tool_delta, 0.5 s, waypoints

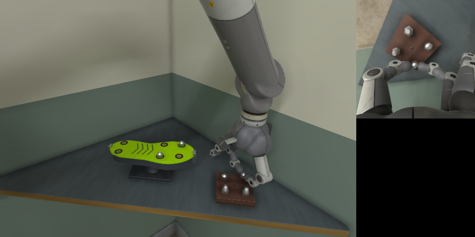R 179 425 459, 0 100 0, -42 0 91, 12, tips 0 -21 157, 30 114 166, 0 15 160, -30 114 166. Base. Camera 461, -1 47 88, 100 1 0

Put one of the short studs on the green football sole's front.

R509510430500501499488t500502499i500500500m500497499r500500500 B500500500
